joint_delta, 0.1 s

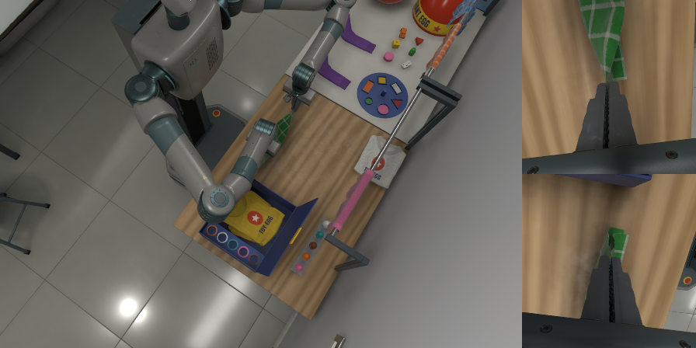R joints 88 27 -109 126 -102 75 11, 430 -82 135, -3 0 -100, -100 0 3, 2. L joints 79 44 -99 131 75 -83 -2, 433 182 134, -2 0 -100, -100 0 2, 2. Torso joints 777. Base. Camera 709 -545 1586, -15 26 -95, 84 55 1

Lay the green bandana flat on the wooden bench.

R484499501412535482408501 L500481490409531525427502 T499 B500500500
